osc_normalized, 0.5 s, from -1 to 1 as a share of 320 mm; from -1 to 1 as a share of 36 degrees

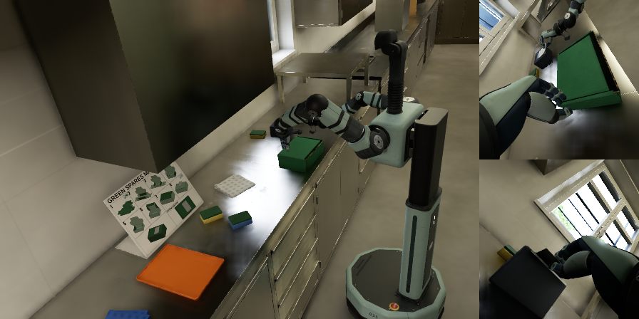R 758 -187 986, 83 23 -50, 49 12 86, 0, tips 13 35 104, 17 44 105, 4 44 104, -10 44 102. L 514 194 1048, -5 -3 -100, -62 78 1, 16, tips 13 -25 105, 18 -53 105, 4 -54 105, -10 -54 102. Base. Camera -545 1589 1975, 63 -61 -48, -75 -65 -14

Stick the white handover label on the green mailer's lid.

[0.003, 0.050, 0.175, 0.000, 0.000, 0.000, 1.00, 0.000, 0.000, 0.000, 0.001, -0.004, 0.000, 0.002, -0.003, -0.002, 0.000, 0.000, 0.000, 0.001, 0.000, 0.000, 0.000, 0.000, 0.000, 0.60, 0.000, 0.000, 0.000, 0.000, 0.000, 0.000, 0.000, 0.000, 0.000, 0.000, 0.000, 0.000, 0.000, 0.000, 0.000]
